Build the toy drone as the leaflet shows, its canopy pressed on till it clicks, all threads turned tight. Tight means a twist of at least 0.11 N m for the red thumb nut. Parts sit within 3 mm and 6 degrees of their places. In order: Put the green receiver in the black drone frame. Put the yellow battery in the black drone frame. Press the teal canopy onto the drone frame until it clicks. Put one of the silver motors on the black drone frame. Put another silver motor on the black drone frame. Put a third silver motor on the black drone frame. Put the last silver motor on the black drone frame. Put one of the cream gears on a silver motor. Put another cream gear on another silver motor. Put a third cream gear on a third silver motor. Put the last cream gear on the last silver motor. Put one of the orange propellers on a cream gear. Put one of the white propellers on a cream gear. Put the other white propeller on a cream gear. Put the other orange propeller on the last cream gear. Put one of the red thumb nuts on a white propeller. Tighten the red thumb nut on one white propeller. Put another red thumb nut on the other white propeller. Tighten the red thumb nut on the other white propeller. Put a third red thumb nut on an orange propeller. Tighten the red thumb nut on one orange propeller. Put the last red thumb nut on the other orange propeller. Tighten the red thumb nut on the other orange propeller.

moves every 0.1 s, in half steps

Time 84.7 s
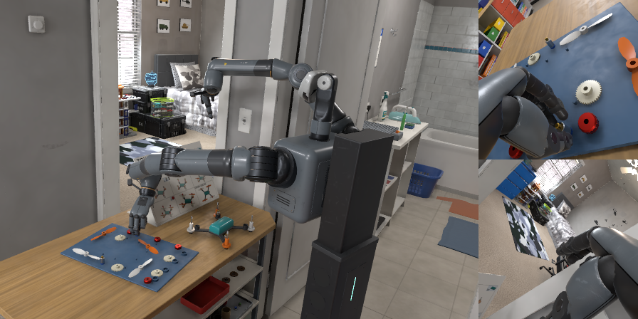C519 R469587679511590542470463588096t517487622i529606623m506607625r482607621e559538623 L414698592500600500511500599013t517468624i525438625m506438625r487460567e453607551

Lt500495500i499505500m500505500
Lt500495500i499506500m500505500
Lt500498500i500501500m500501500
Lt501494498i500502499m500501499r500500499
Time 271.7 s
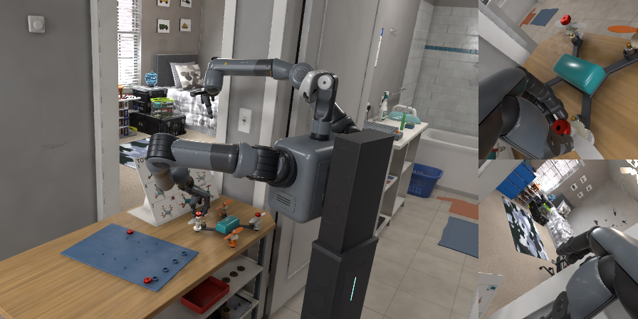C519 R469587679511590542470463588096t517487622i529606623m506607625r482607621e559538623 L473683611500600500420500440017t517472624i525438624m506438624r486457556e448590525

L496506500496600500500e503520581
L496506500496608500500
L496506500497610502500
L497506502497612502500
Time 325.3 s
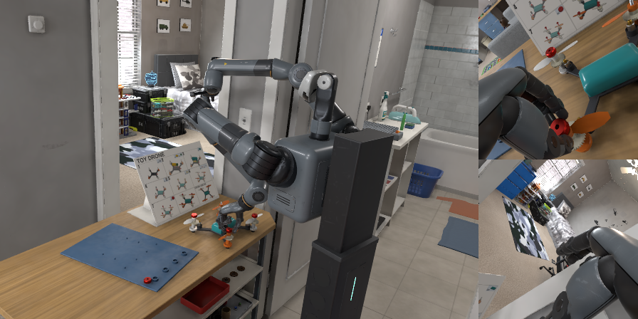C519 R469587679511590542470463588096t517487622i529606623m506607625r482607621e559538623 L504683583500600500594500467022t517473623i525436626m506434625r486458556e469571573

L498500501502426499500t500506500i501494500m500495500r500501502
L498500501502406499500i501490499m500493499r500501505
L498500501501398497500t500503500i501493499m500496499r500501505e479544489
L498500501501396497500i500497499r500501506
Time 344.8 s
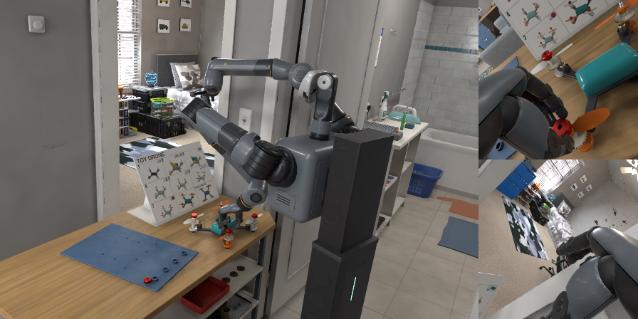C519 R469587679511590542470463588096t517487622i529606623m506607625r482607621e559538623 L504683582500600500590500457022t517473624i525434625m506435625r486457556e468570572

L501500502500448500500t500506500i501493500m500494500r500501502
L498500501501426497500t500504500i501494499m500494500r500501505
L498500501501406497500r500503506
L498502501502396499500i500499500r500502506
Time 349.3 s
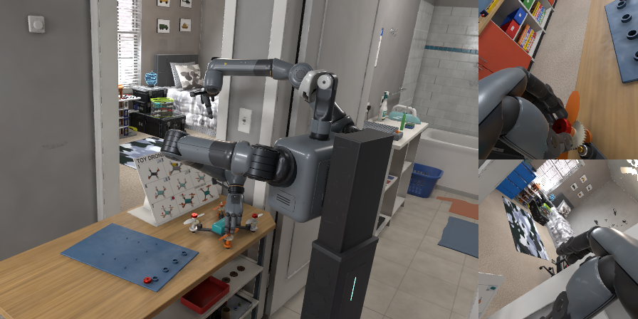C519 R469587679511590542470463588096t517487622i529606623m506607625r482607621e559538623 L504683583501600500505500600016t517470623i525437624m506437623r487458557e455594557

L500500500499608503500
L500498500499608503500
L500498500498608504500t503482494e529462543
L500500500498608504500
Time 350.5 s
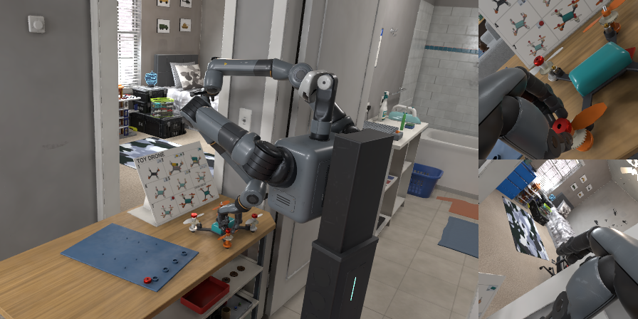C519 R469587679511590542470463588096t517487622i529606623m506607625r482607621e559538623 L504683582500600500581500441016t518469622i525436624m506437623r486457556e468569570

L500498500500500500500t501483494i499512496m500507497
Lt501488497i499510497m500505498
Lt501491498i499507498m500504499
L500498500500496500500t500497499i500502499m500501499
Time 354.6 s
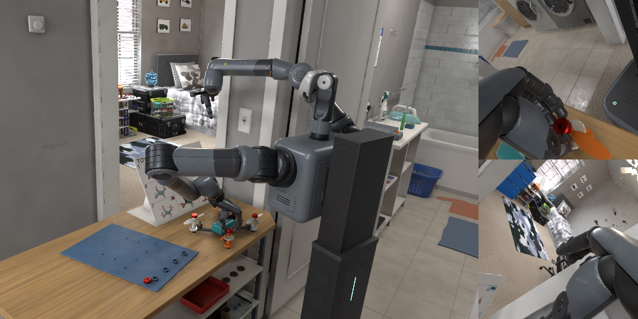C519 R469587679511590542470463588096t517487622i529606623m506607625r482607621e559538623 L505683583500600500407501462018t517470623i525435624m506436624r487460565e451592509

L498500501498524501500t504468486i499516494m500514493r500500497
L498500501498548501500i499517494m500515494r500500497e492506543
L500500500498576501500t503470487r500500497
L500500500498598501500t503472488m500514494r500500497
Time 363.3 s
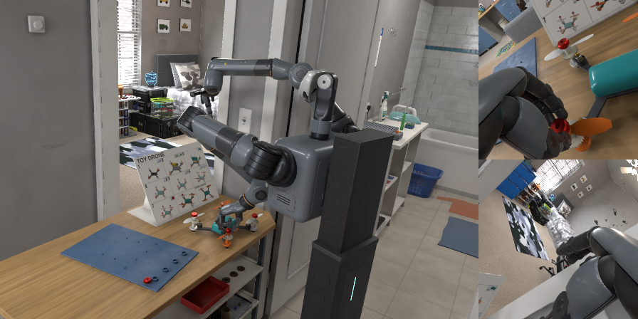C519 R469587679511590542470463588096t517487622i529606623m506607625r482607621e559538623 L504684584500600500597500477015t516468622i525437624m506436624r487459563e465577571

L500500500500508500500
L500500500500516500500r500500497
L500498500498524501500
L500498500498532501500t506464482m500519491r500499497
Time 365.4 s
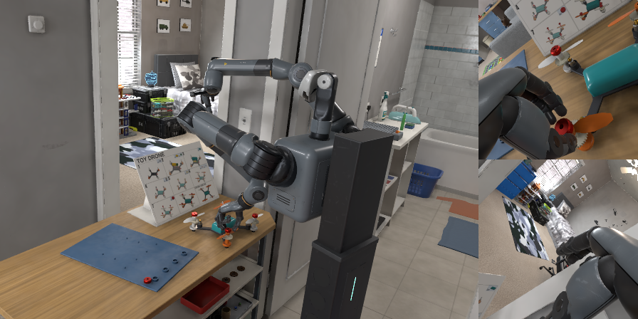C519 R469587679511590542470463588096t517487622i529606623m506607625r482607621e559538623 L504682583500600500593500463028t521475623i526429625m506430624r487458559e465573569

L500478500t497503500i500499500m500498500r500501506
L500480500t497501500r500501505
L500488500r500501504
hold
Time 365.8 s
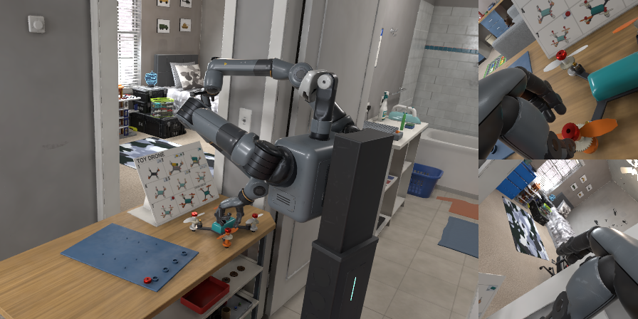C519 R469587679511590542470463588096t517487622i529606623m506607625r482607621e559538623 L504678583500600500593500464033t517478623i526428625m506428624r487459565e465569567

Lr500500501
Lr500500501
L500498500
L500484500
L502474499
L502480499
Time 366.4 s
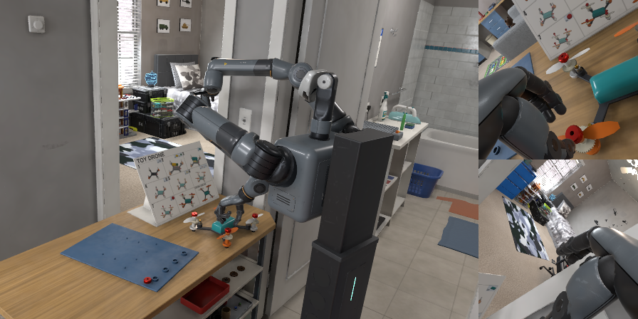C519 R469587679511590542470463588096t517487622i529606623m506607625r482607621e559538623 L504675583500600500593500464033t517478623i526428625m506428624r487460567e465567565

L500490500
hold
hold
hold
hold
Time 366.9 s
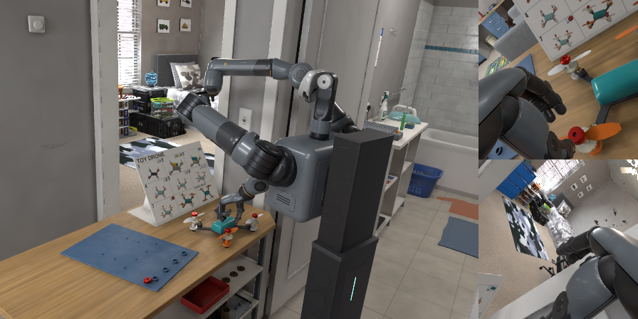C519 R469587679511590542470463588096t517487622i529606623m506607625r482607621e559538623 L503673583500600500593500464033t517478623i526428625m506428624r487460567e465566565

B501500500
B508500500
B517500500
B521500501
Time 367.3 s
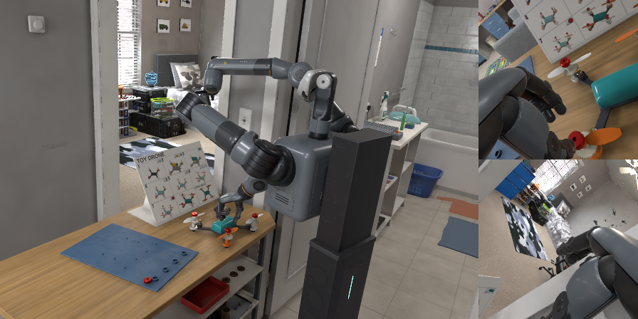C519 R468586681511590542470463588096t517487622i529606623m506607625r482607621e557538625 L502673586499600500593501464033t517478623i526428625m506428624r487460567e462566568

B515500502
hold
hold
hold
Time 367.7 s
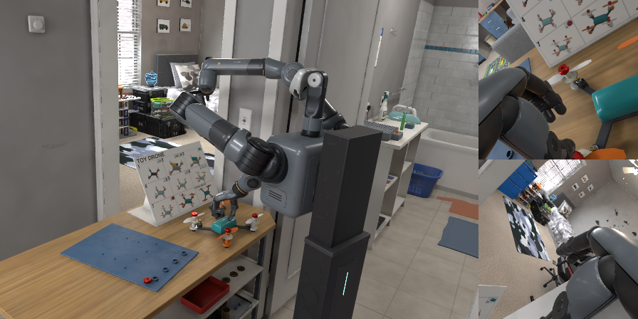C519 R464588685512590541470464588096t517487622i529606623m506607625r482607621e554538628 L498674589500600500593500464033t517478623i526428625m506428624r487460567e460566570

hold
hold
hold
hold
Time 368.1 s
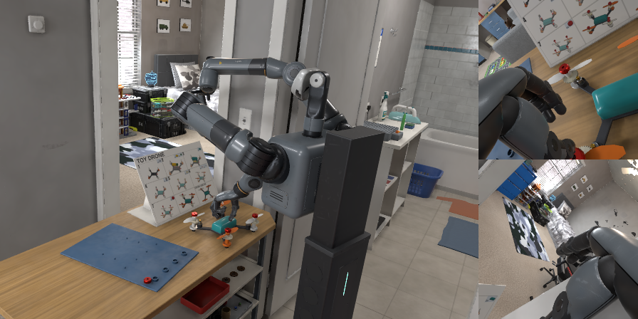C519 R464588685511590542470463588096t517487622i529606623m506607625r482607621e554538628 L498674589500600500593500464033t517478623i526428625m506428624r487460567e460566570

hold
hold
L498498501500498500500t500501500
L487488506500492500500
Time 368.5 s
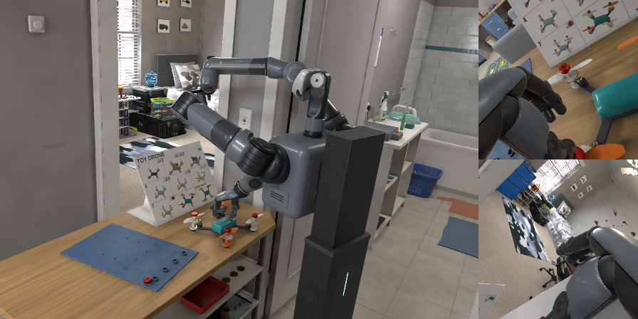C519 R465587684511590542470463588096t517487622i529606623m506607625r482607621e554538628 L499673589500600500594500465033t517478623i526428625m506428624r487460567e460566570

L475478509500480500500
L458480512502454499500
L443490515502432499500
L435500506501424497500
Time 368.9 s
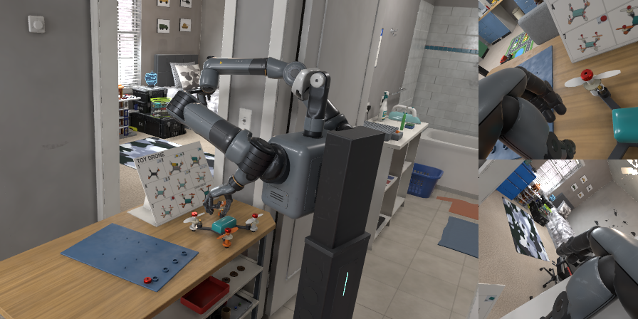C519 R465587684511590542470463588096t517487622i529606623m506607625r482607621e554538628 L490670592500600500600500497034t517478623i526428625m506428624r487460567e456565563

L434506492501422497500
L432510467500420500500
L432514444500420500500
L432518422500426500500e474512422
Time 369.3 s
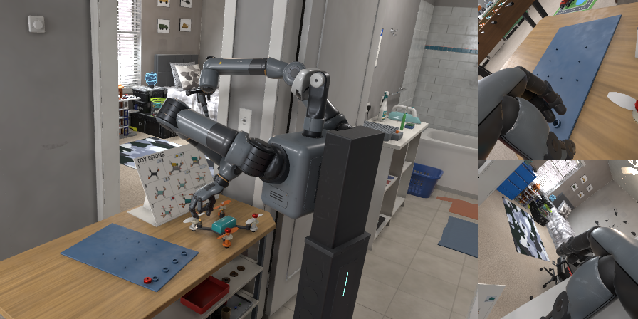C519 R464587685511590542470463588096t517487622i529606623m506607625r482607621e554538628 L475672585500600500584500555034t517478623i526428625m506428624r487460567e450569552

L435520408502432499500
L440518401500438500500
L444518396500444500500
L447520394500450500500e503520377
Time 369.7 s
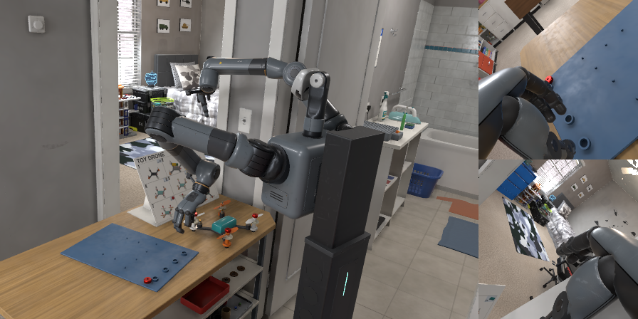C519 R464587685511590542470463588096t517487622i529606623m506607625r482607621e554538628 L462676564500600500548500588034t517478623i526428625m506428624r487460567e447571528

L452522393500454500500e514522380
L453522392500456500500e527520386
L453524392498458501500e534516396
L455526394498462501500e537512413
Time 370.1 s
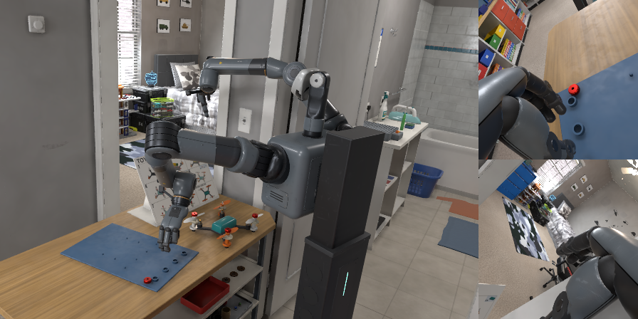C519 R464587684511590542470463588096t517487622i529606623m506607625r482607621e554538628 L452681541500600500515500599034t517478623i526428625m506428624r487460567e453576502

L459530401500466500500e536506433
L465534414500474500500
L471536431498482501500
L482536460498490501500
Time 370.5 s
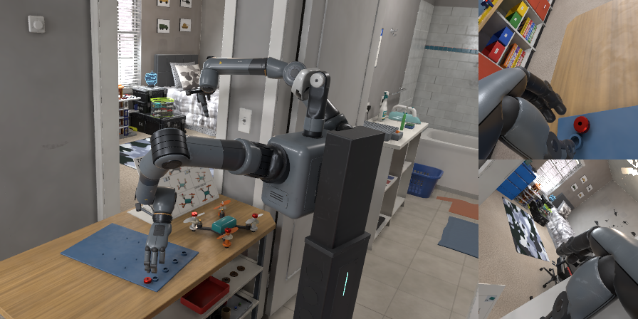C519 R464587684511590542470463588096t517487622i529606623m506607625r482607621e554538628 L444689522500600500494500600034t517478623i526428625m506428624r487460567e458577492

L492532484
L500520496
hold
hold
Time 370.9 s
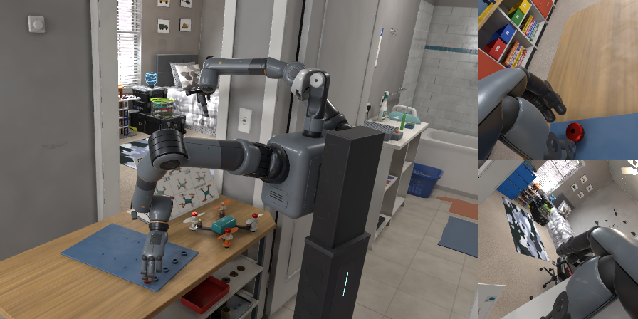C519 R464587685511590542470463588096t517487622i529606623m506607625r482607621e554538628 L443693519500600500493500600034t517478623i526428625m506428624r487460567e457578494

hold
hold
L498500501
hold
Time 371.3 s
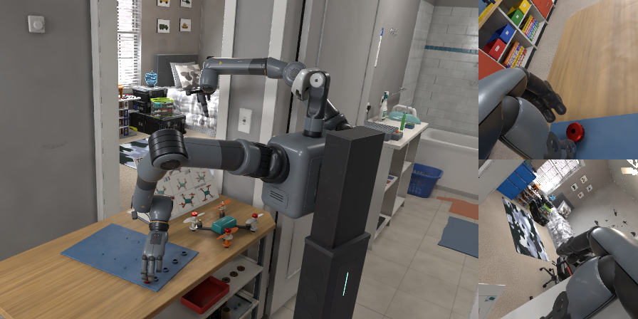C519 R464587685511590542470463588096t517487622i529606623m506607625r482607621e554538628 L443693519500600500493500600034t517478623i526428625m506428624r487460567e457578494

hold
L501498502
hold
hold
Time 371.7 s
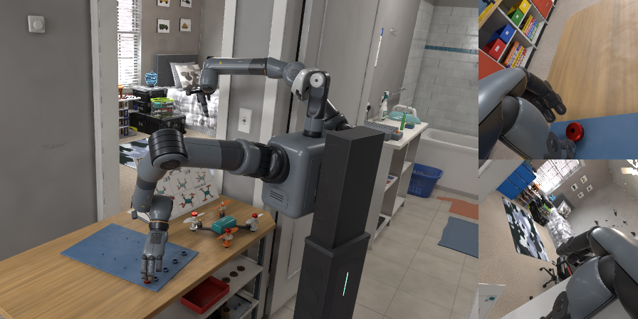C519 R464587685511590542470463588096t517487622i529606623m506607625r482607621e554538628 L443693520500600500493500600034t517478623i526428625m506428624r487460567e457578494

L496508500
L493516500
L493518500502500499500
L493518497
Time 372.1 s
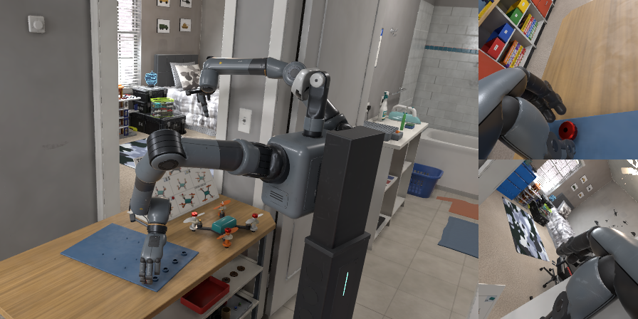C519 R464587685511590542470463588096t517487622i529606623m506607625r482607621e554538628 L441696520500600500493500600034t517478623i526428625m506428624r487460567e455579496

L497516499
L500514500
L500510500
L500508500
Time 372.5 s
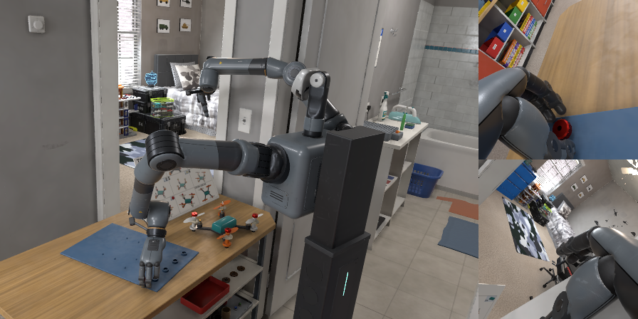C519 R464587685511590542470463588096t517487622i529606623m506607625r482607621e554538628 L441699519500600500493500600034t517478623i526428625m506428624r487460567e454580498

hold
hold
Lt500496500i500504500m500504500
hold
Li500505500
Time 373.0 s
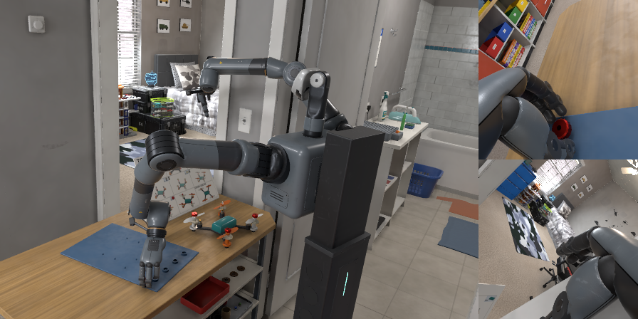C519 R464587685511590542470463588096t517487622i529606623m506607625r482607621e554538628 L441699520500600500493500600029t517477623i526431625m506431624r487460567e454581498

Lt500496500i500505500m500504500
Lt500496500i500505500
Li500499500m500504501
Lt500495500m500504500
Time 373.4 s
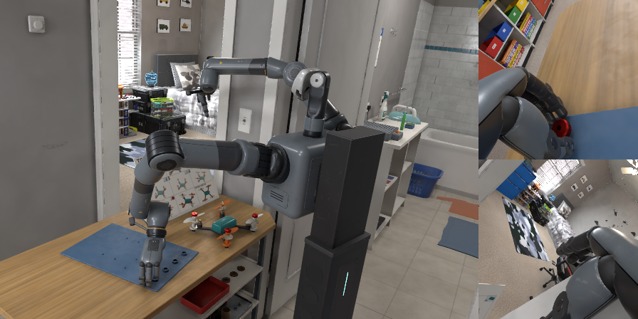C519 R464587685511590542470463588096t517487622i529606623m506607625r482607621e554538628 L441699519500600501493499600024t516475623i525434625m506435624r487460567e454581498

Lm500504500
Lt501500500m500502500
Lt500497499i500503499
Lt501493498i500505499m500503499r500500497
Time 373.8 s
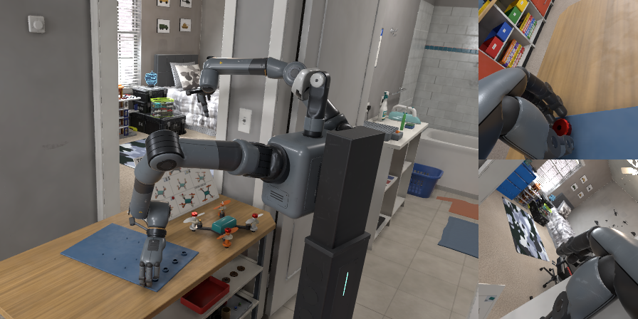C519 R465587685511590542470463588096t517487622i529606623m506607625r482607621e554538628 L441699519500600501493499600022t517474624i525432625m506437624r487460567e454581498

Lt501489497i499506498m500504498
L500494500i500504499r500500497
L501476502t500491498r500500497
L507458515500496500500i500503500r500500497
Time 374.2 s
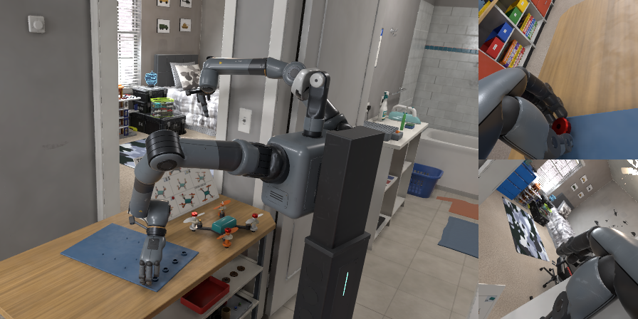C519 R464587685511590542470463588096t517487622i529606623m506607625r482607621e554538628 L441697520500600500493500600018t517471623i525436624m506437624r487460563e455580496

L517446534500490500500m500505498r500500497
L529446562500480500500r500500497
L538452587500466500500
L544460604500456500500i500504499r500499497
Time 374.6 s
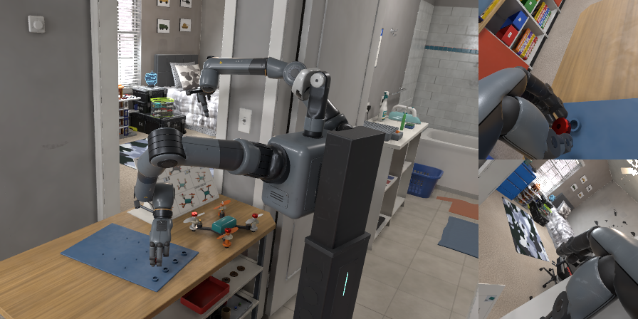C519 R465587684511590542470463588096t517487622i529606623m506607625r482607621e554538628 L447686532500600500477500597018t517471623i525436624m506437624r487460559e454578498

L546466611502452499500
L549472611502448499500
L550476613502446499500r500499499e474506568
L550480613503446498500
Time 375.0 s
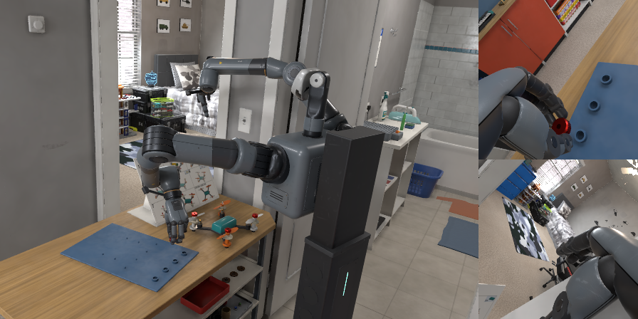C519 R464587685511590542470463588096t517487622i529606623m506607625r482607621e554538628 L457679556500600499443500582018t517471623i525436624m506437624r487459557e448580512

L550482613503446498500
L550484613503444498500
L551486615504444500500
L551488615503444501500
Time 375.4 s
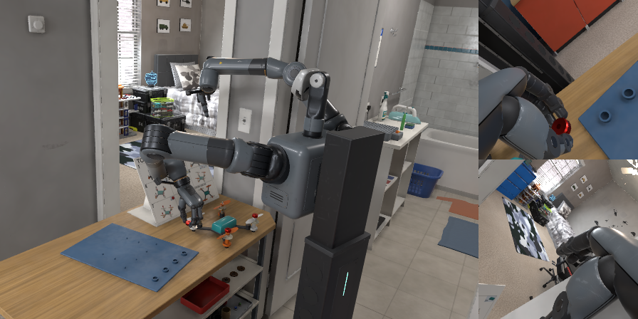C519 R464587685511590542470463588096t517487622i529606623m506607625r482607621e554538628 L468675581500600500415500552018t517471623i525436624m506437624r487458557e445583525

L550490613502444499500e495510555
L551492615503444498500e498506558
L551494615504444500500e500514552
L551494615504444500500e502516553
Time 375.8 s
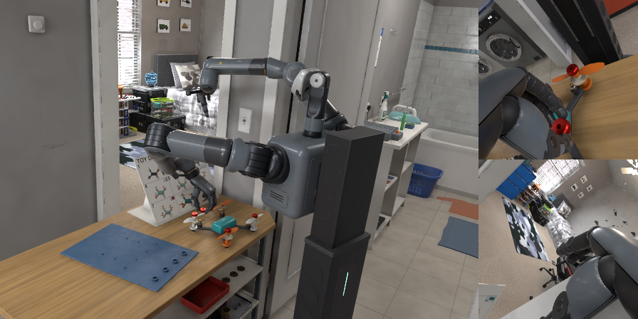C519 R464587685511590542470463588096t517487622i529606623m506607625r482607621e554538628 L479673606500600499401500513018t517471623i525436624m506437624r487458557e444586538

L549496616504444500500e507512560
L548500614504446500500e511510562
L550502613504448500500e514510564
L547508605504454500500e517510565
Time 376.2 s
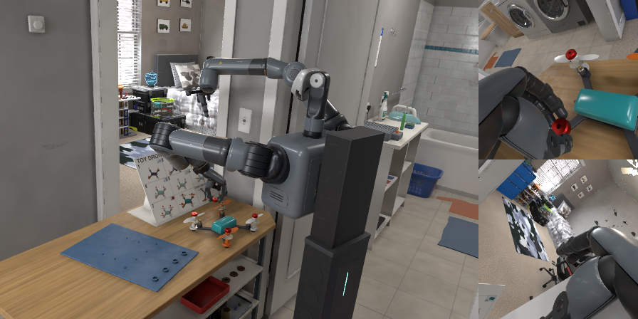C519 R464587685511590542470463588096t517487622i529606623m506607625r482607621e554538628 L489673630500600499404499473018t517471623i525436624m506437624r487458557e446588552

Re500500500 L540514593504464500500
L529522569504474500500
L516530537
L505524516
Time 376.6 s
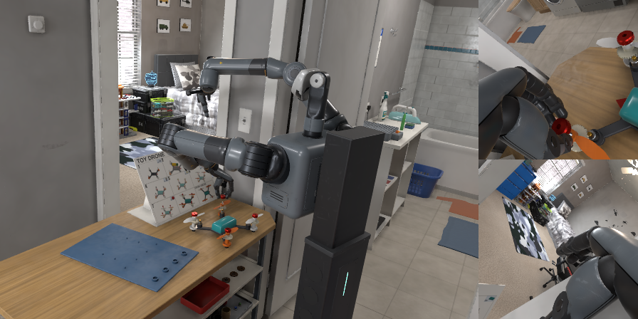C519 R464587685511590542470463588096t517487622i529606623m506607625r482607621e554538628 L496678645500600499411500455018t517471623i525436624m506437624r487458557e450592563

L502514503
hold
hold
hold
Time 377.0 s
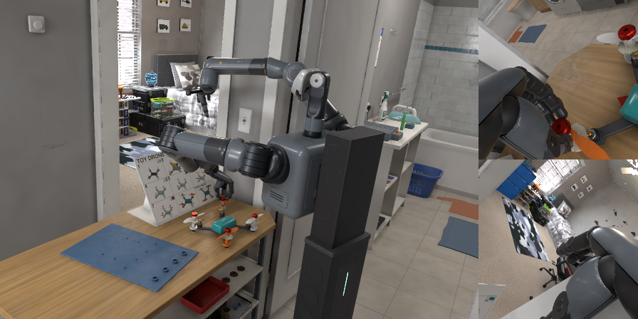C519 R464587685511590542470463588096t517487622i529606623m506607625r482607621e554538628 L496680646500600500411500455018t517471623i525436624m506437624r487458557e450593563

L499504503
L498506504500498500500
L500508504
L500508504
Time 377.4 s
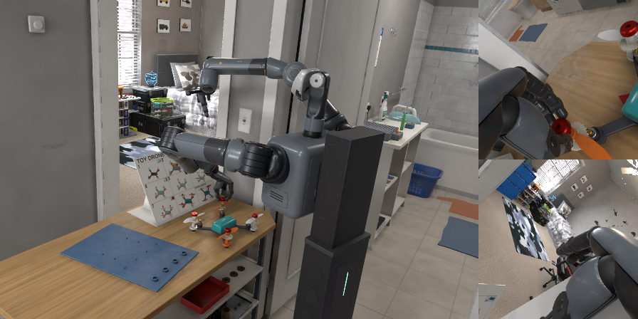C519 R464587685511590542470463588096t517487622i529606623m506607625r482607621e554538628 L496681647500600500411500454018t517471623i525436624m506437624r487458557e451594564

L503508505
L503508505t500493499r500499500
L498506501
hold
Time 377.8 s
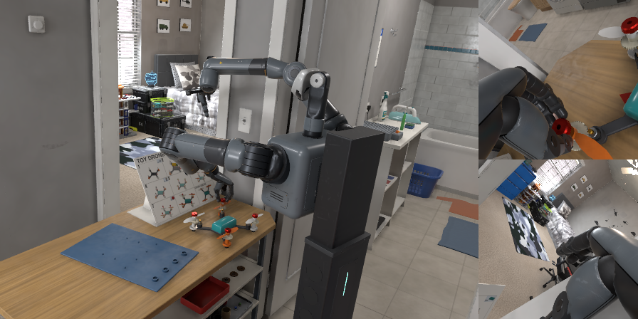C519 R464587685511590542470463588096t517487622i529606623m506607625r482607621e554538628 L496682647500600500411500454018t516472623i525436624m506437624r486457557e451595565

L498504497
hold
L501502497
L502502496
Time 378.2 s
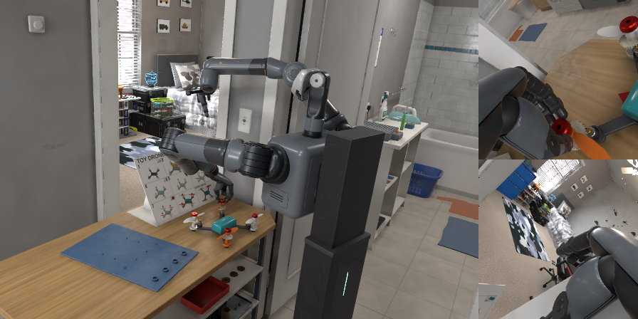C519 R464587685511590542470463588096t517487622i529606623m506607625r482607621e554538628 L496683647500600500411500454018t516471623i525436624m506437624r486457557e451595564

L503502498
L503502501
L501504502
L498506501
